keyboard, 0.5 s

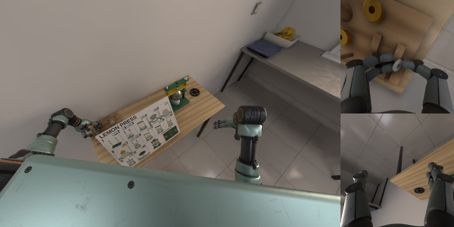R 329 580 278, 15 96 26, -98 12 13, 126, tips 0 -75 146, 12 74 147, -12 74 147. L -529 760 322, 24 97 2, -54 15 -83, 14, tips 0 17 128, 12 -15 131, -12 -13 129. Base. Camera 773, 0 85 53, 100 0 0

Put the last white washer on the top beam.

L> a3 r3 s2 x3 thumb 0 0 1 index 0 1 1 middle 0 0 1
